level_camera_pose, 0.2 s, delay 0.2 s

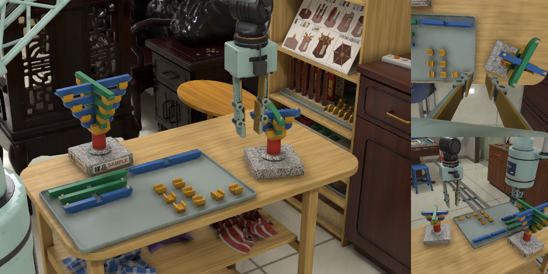R 118 739 1629, 1 100 1, 91 -1 42, 40. Base. Camera 923, 0 43 90, 100 1 0
R529685657501600501591499542040 B500500500

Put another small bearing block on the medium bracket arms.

R522703645500600500583500555040
